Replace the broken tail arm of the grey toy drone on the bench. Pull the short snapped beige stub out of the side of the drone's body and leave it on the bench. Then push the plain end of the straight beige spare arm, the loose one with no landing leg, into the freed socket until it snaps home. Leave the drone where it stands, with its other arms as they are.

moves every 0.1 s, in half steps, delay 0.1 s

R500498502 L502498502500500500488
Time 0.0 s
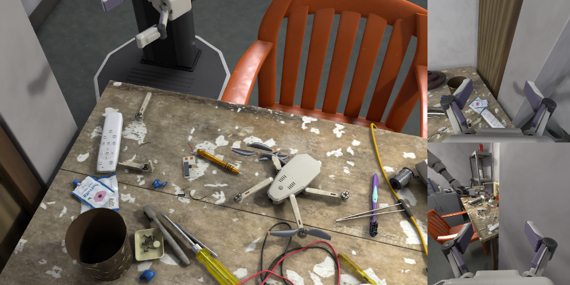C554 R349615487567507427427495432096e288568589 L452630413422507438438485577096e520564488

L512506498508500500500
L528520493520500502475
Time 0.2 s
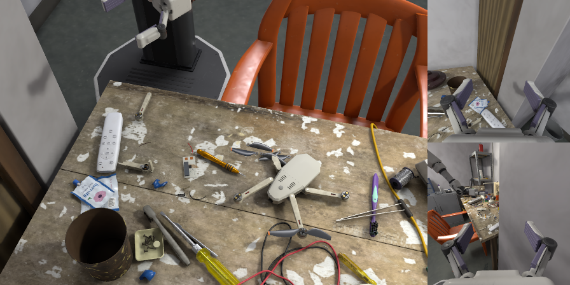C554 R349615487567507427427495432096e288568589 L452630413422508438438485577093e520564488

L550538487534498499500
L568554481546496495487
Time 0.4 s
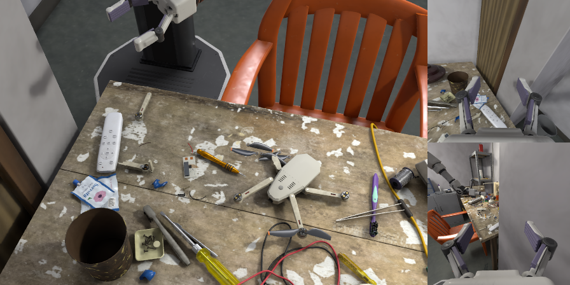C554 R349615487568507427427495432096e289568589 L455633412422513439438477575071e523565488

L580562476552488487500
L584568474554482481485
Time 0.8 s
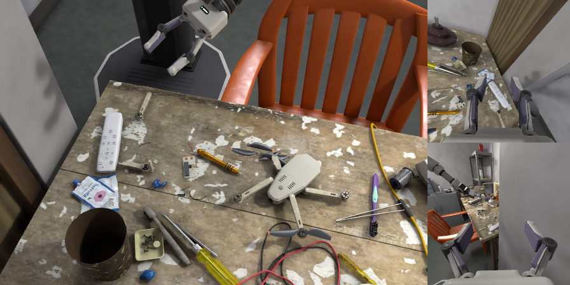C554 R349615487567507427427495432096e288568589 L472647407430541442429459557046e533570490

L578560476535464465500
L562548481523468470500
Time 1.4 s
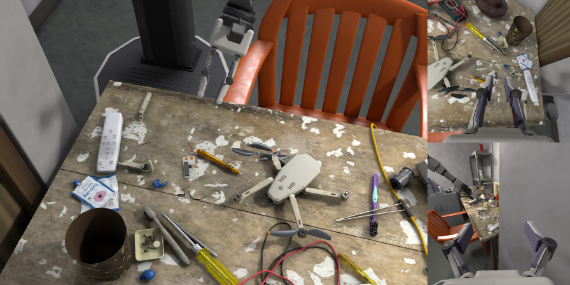C554 R349615487567507427427495432096e289568589 L493664400467573440406473519022e531571488

L580570476497452464500
L580570474487454470500
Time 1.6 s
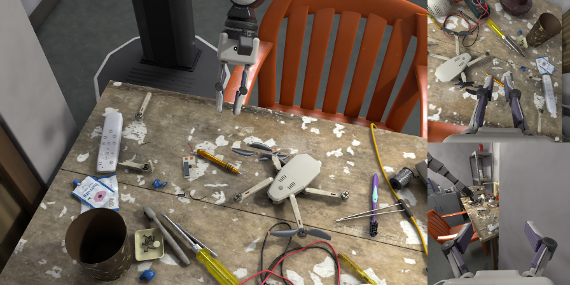C554 R349615487567507426427495432096e289568589 L501671397487576437401485503022e527572485

L580572474482458476500
R502498504 L578572476476464480500
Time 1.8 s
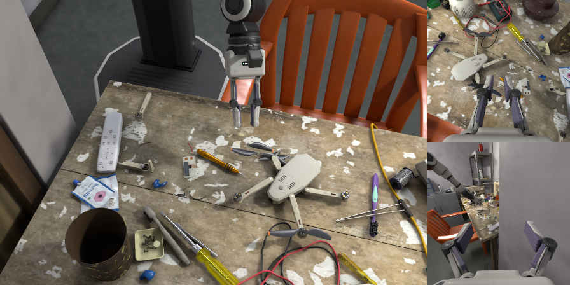C554 R349615487567507426427495432096e289568589 L510679394504574432401494487022e523576480

L568572481472472485500
L556568485472478489500
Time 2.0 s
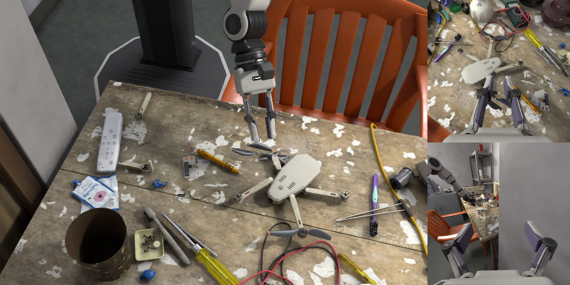C554 R349615487567507427427495432096e288568590 L518686391517567427403498476022e521583475

L536556491480488492500
L518542498490494494500
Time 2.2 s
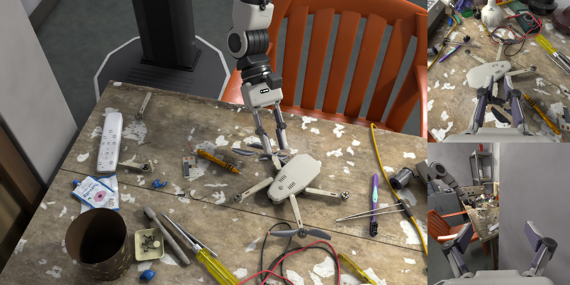C554 R350615487567507426427495432096e288568590 L523693390524559423405499469022e519591471

L506522502496498496500
hold
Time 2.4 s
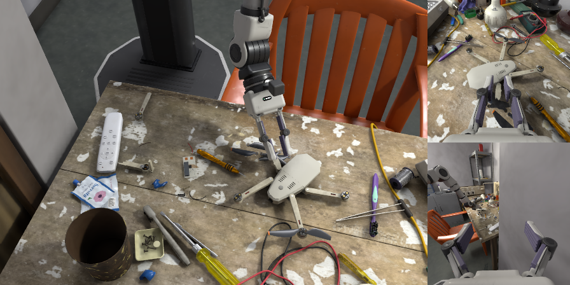C554 R350615487567507427427495432096e288568590 L525697389526556422405499468022e518596469

hold
hold
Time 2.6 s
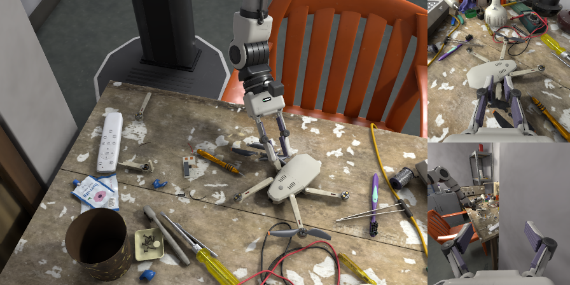C554 R349615487567507427427495432096e288568590 L525697389526556421405500468022e517597468

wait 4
L502498502
L502496504
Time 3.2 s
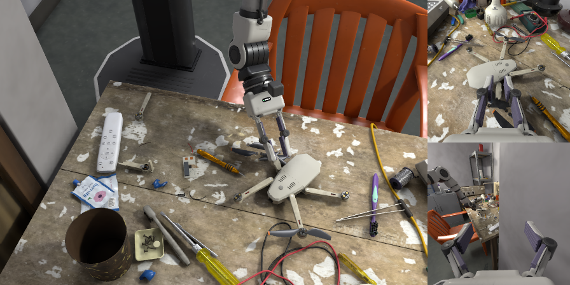C554 R349615487567507427427495432096e288568589 L524697389526556421405500468022e517597468

hold
hold
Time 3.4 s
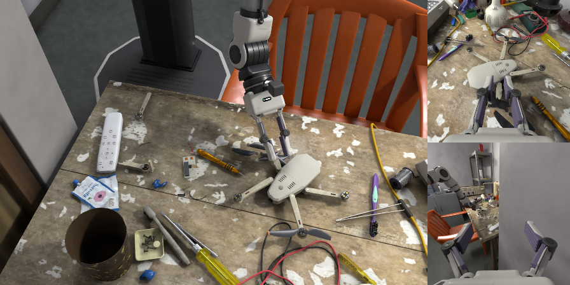C554 R349615487567507427427495432096e288568590 L525697390526556421405500468022e517597468

hold
L498516504
L496534508
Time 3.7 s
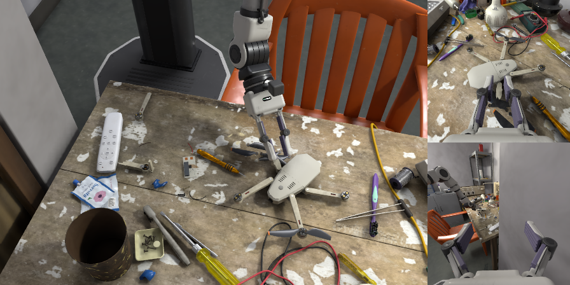C554 R349615487567507427427495432096e288568590 L525697390526556421405500468022e517597469

L496538506
L498530504
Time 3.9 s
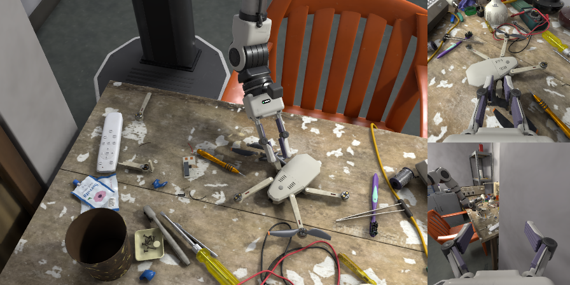C554 R349615487567507427427495432096e288568590 L524701390526556422405500468022e516599467

L500516504
hold
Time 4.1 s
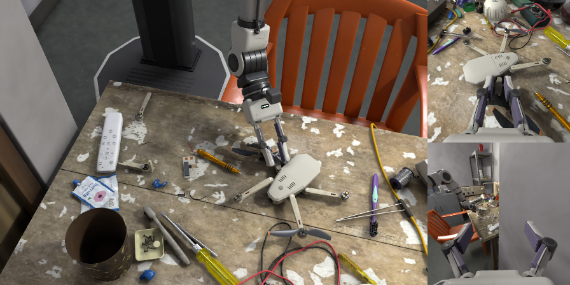C554 R349615487567507427427495432096e289568589 L524704390526556421405500468022e515602466

L500498502
L500498502500500500479
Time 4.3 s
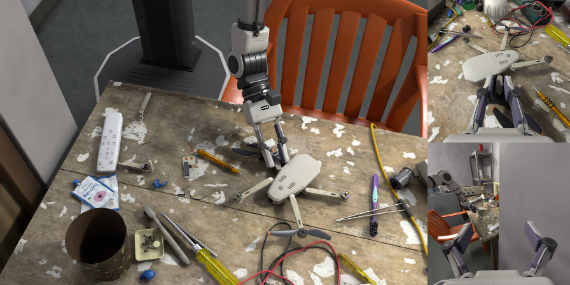C554 R350615487567507427427495432096e288568590 L524705391526556421405500468022e514603466

hold
hold
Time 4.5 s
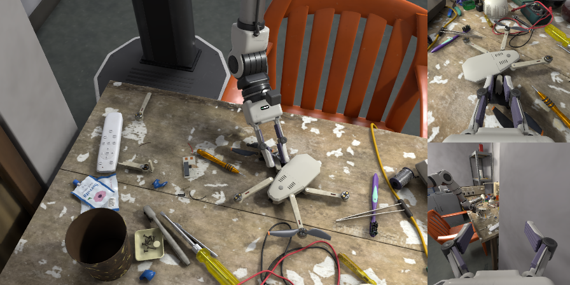C554 R349615487567507427427495432096e288568590 L524705391526556421405500468016e514603466

hold
hold
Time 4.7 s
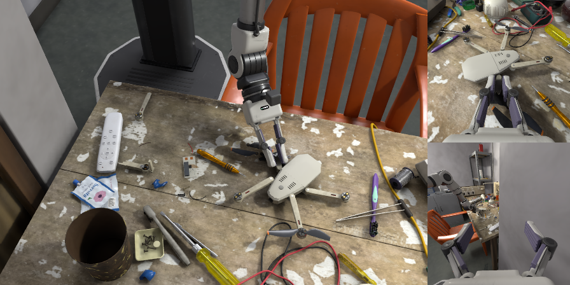C554 R349615487567507427427495432096e288568590 L524705391526556422405500468014e514603466

hold
L502496500510500504500
L502496500522500508500
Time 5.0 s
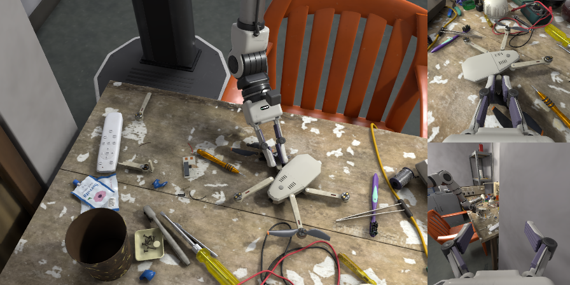C554 R349615487567507427427495432096e288568590 L524705391526557422405500468014e514603466

L502496500528500509500
L502498500528500509500
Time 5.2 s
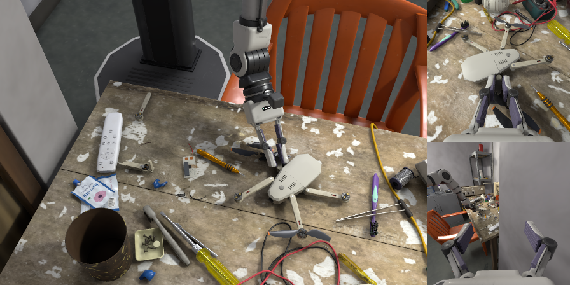C554 R349615487567507427427495432096e288568590 L524705390524564427405500468015e515601467

L502496500526500507500
L500498500524500508500
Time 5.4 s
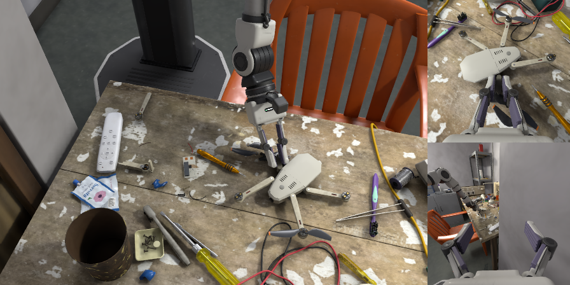C554 R349615487567507427427495432096e288568590 L524704390522572434405500468014e516599468

L500498500520500506500
L498496500514500506500
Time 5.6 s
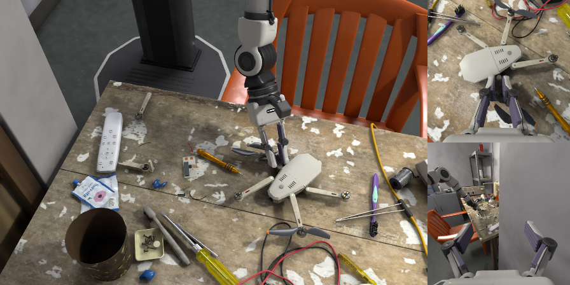C554 R349615488567507427427495432096e288568589 L524704390520578440405500468014e516598468

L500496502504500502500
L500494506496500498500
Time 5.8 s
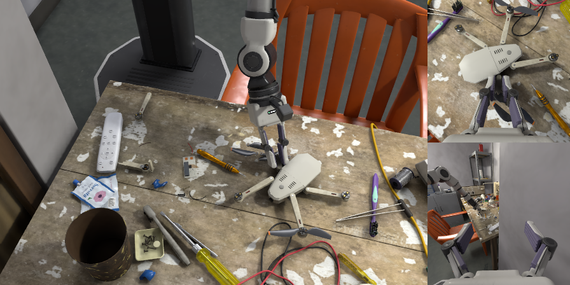C554 R349615487567507427427495432096e288568589 L524704390519580443405500468014e516597468

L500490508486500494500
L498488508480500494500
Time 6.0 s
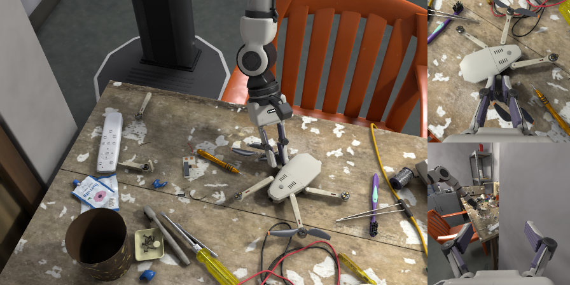C554 R349615487567507427427495432096e288568590 L524703390520579442405500468014e516597468

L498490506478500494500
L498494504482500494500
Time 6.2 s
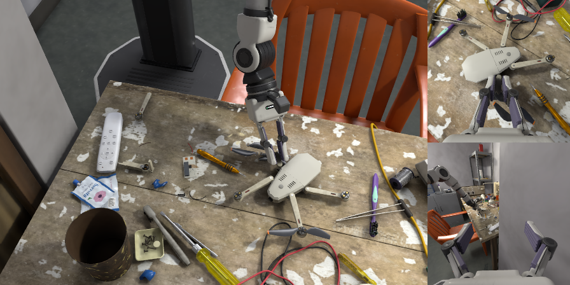C554 R349615487567507427427495432096e288568590 L524702391522573436405500468015e517596469

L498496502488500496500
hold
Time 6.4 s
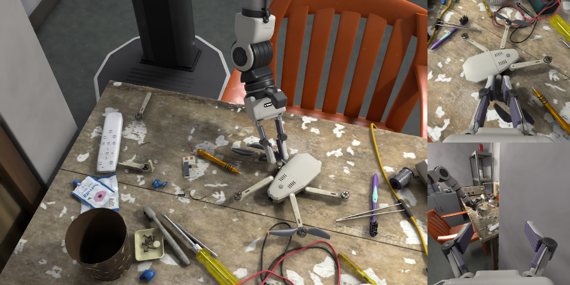C554 R350615487567507427427495432096e288568590 L524702391523569431405500468015e517596468

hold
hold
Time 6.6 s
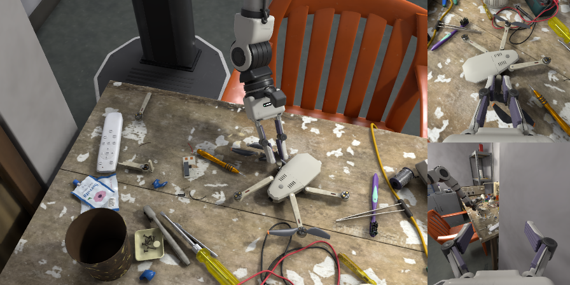C554 R349615487567507427427495432096e288568589 L524702391523568431405500468016e517596468

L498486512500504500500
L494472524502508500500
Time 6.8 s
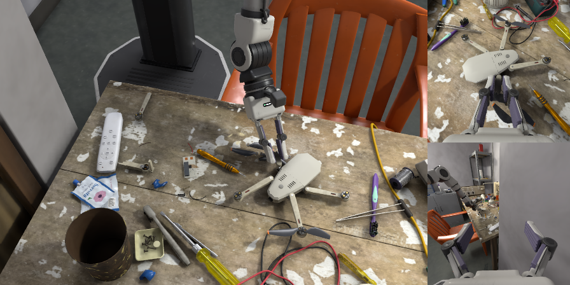C554 R349615487567507427427495432096e288568590 L524701391523568431405500469016e517597468

L491472548504516502500
L485484570506524502500
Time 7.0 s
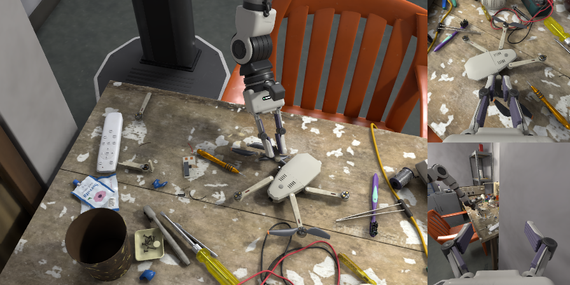C554 R349615487568507427427495432096e288568589 L523698394520569430404500472015e519594470

L480502584506530502500
L478518586506532502500
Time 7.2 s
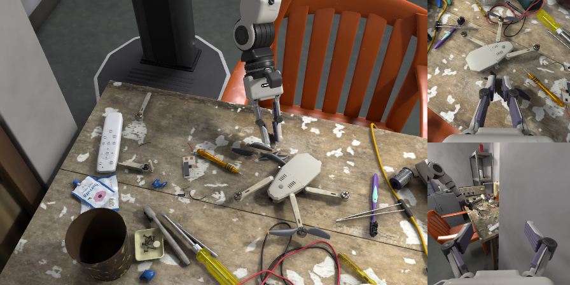C554 R349615488568507427427495432096e288569590 L521697402514570430402500481015e526590474

L481532574506528502500
L485538556506522502500
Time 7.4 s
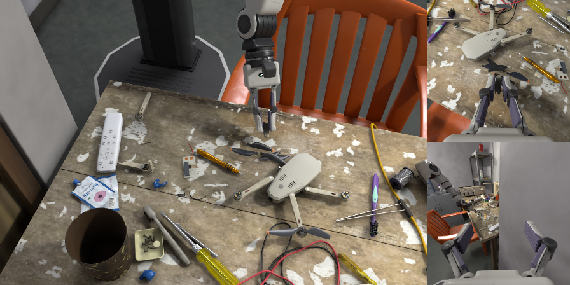C554 R350615488568507427427495432096e288569590 L519700411506572430400500492015e534591479

L491538536504514500500
L494528520502506500512
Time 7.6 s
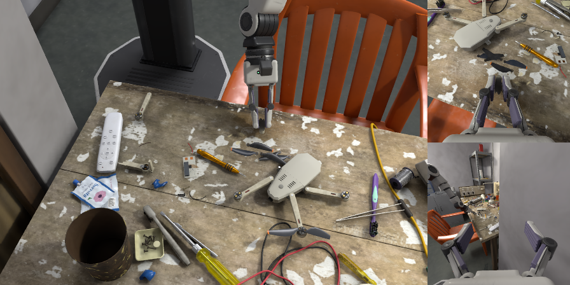C554 R350615487567507427427495432096e289568589 L517704416501573432400500499014e538593481

L498516508
hold
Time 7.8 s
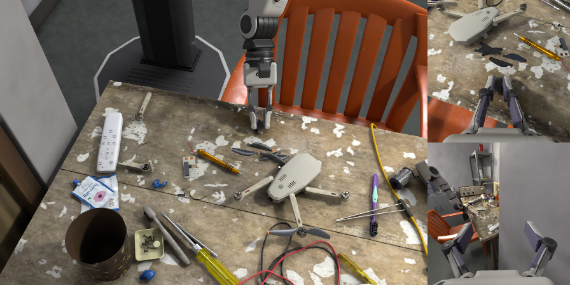C554 R350615487567507427427495432096e289568589 L517707417500573432400500501022e538595480

hold
hold
hold
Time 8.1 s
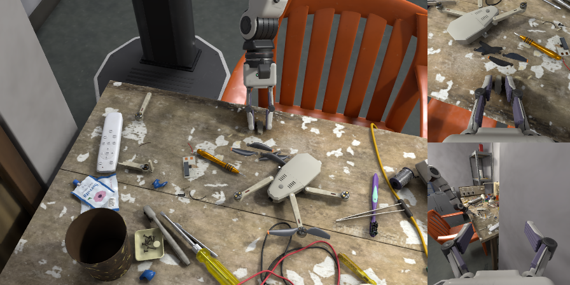C554 R350615487568507427427495432096e289568589 L517707417500573432400500500027e538596479

L490480504500508502500
L478464508502518502500
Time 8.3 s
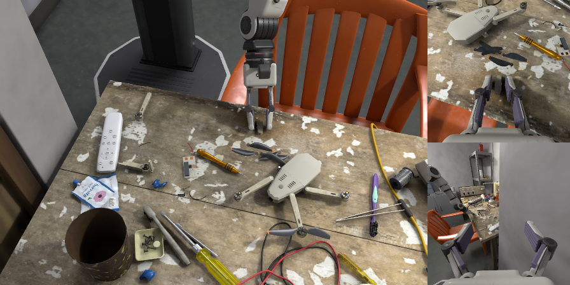C554 R350615487567507427427495432096e289568589 L517707417499573432400500501027e538596479

L464460511506532498500
L454466515508546490500
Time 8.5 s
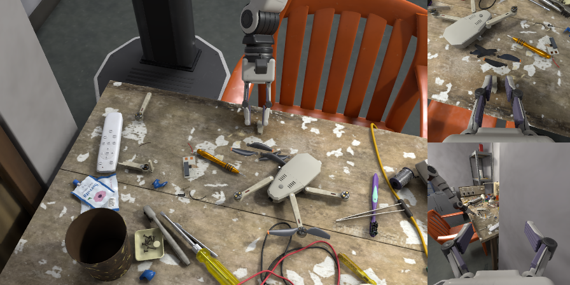C554 R350615487568507427427495432096e289568589 L514703418494574433400499509027e541594482

L446474515508560482500
L444478515510568478500
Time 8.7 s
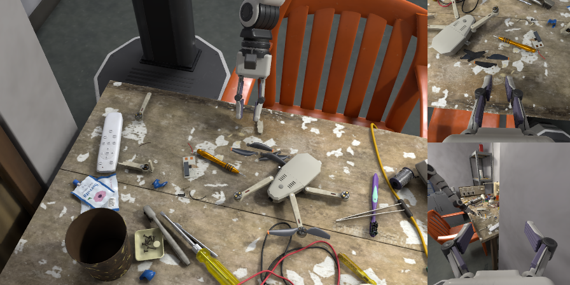C554 R350615488567507427427495432096e288568589 L509700419486576437404504527027e542591484

L444482515510570476500
L446484517508570476500
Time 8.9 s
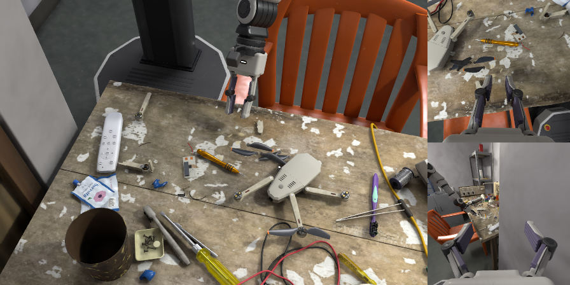C554 R350615487567507427427495432096e289568589 L503698420478580445414510550027e541588485

L450488519506570476500
L452488517504568476500
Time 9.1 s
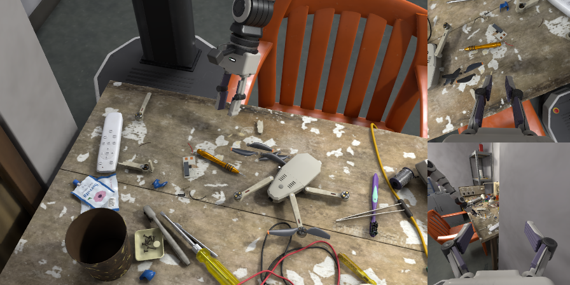C554 R350615487567507427427495432096e289568589 L497697422472584453430516570027e537585483

L454490517503568474500
L456492519505568474500
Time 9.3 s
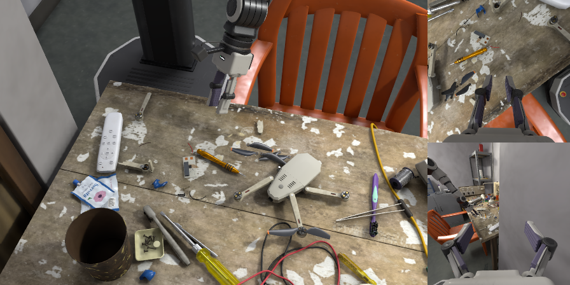C554 R350615487567507427427495432096e289568589 L492696423470587461451521585027e532583481

L458492519506570476500
L456492517506570478500
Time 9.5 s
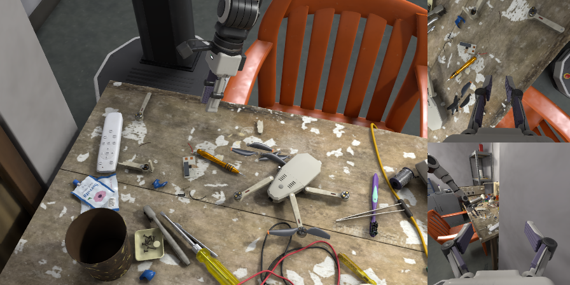C554 R349615487567507426427495432096e289568589 L487696425470591471475522594027e525580479

L456492517506570478500
L456494517506568480500
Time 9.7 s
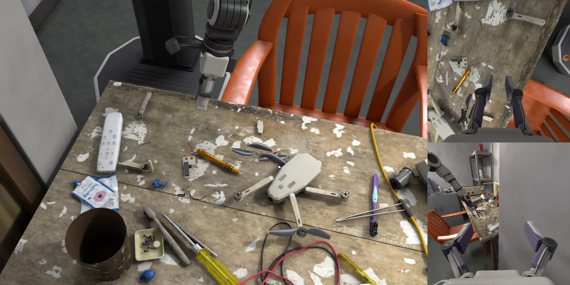C554 R349615487567507426427495432096e289568589 L482695426471594480502521598027e517578476

L458496515508568482500
L458496515508570482500
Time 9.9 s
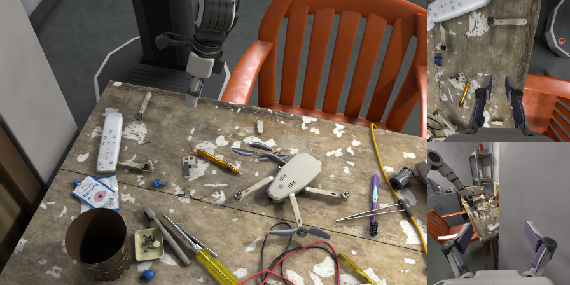C554 R349615487567507426427495432096e289568589 L478695428474596489527518594027e509576474

L458496515510570484500
L456498517510570486500
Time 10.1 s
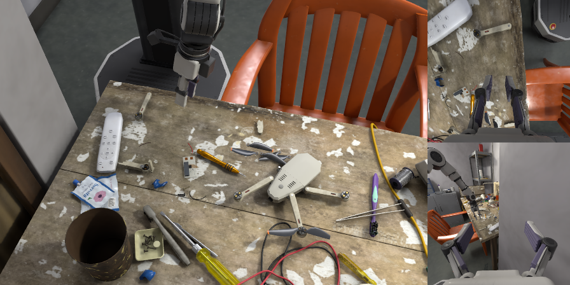C554 R349615487567507426427495432096e289568589 L473694429479598498552513585027e500576473

L456500517512570490500
L454500515514570492500
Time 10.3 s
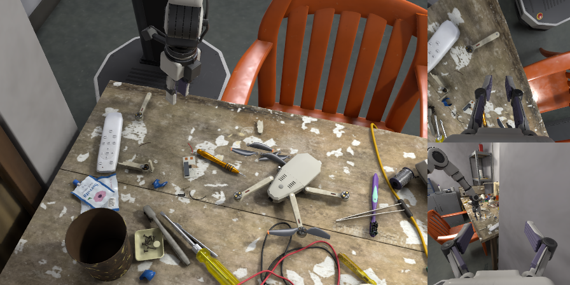C554 R349615487567507426427495432096e289568589 L468694431485599506572507569027e491576471

L454502515516570494500
L454502515516570496500
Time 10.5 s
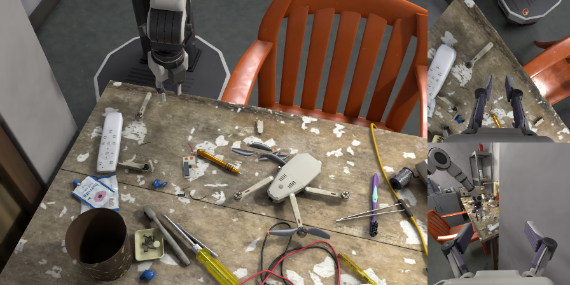C554 R349615487567507426427495432096e289568590 L463695432491598515587501549027e483577471

L454504517518570500500
L454506517520568502500
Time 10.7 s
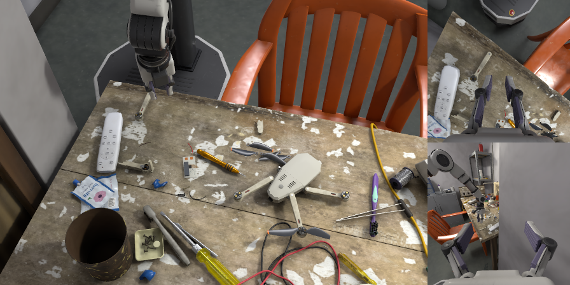C554 R349615487567507426427495432096e289568590 L459695434497597522597497525027e475580470

L458508515518560504500
L464508513516550504500
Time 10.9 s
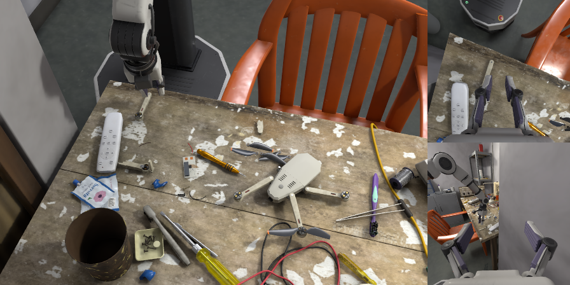C554 R349615487567507426427495432096e288568590 L454696435503595530600496500027e467583470

L476510508514536504500
L486512506510524504500
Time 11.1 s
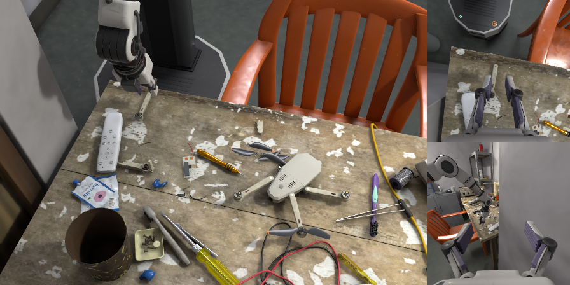C554 R349615487567507426427495432096e288568590 L450697436508594534599498483027e462587470

L494508504
hold
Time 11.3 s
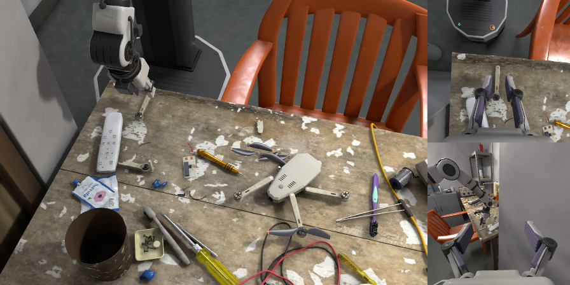C554 R349615487567507427427495432096e288568590 L448698437509593537597500476027e460590469

hold
L502500502500500500500
hold
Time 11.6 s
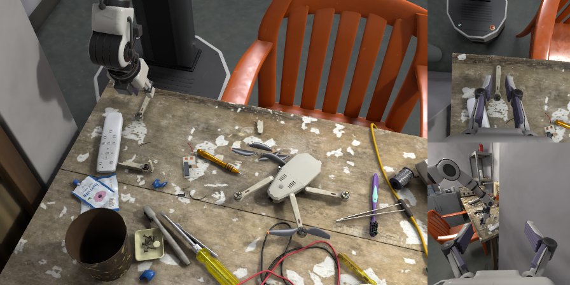C554 R349615488567507427427495432096e288568590 L448698437509593537597500476027e459590469

hold
hold
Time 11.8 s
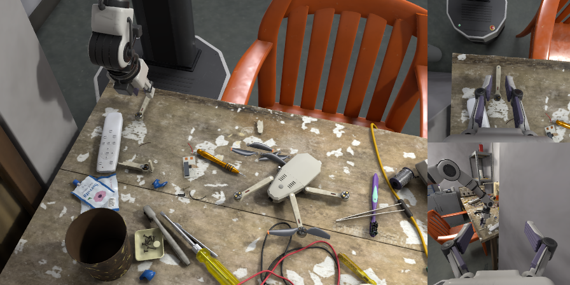C554 R349615487567507427427495432096e288568590 L448698437509593537597500476027e459590469

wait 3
L504498500
hold
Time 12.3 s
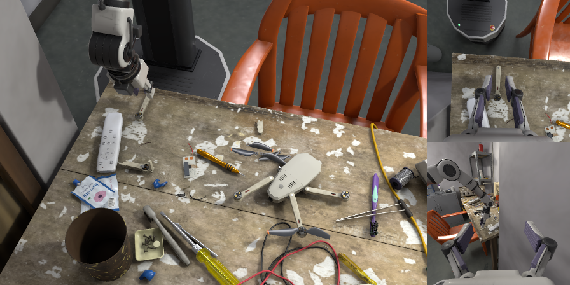C554 R349615487567507427427495432096e288568590 L448698437509593537597500476027e459590469

L504500502
hold
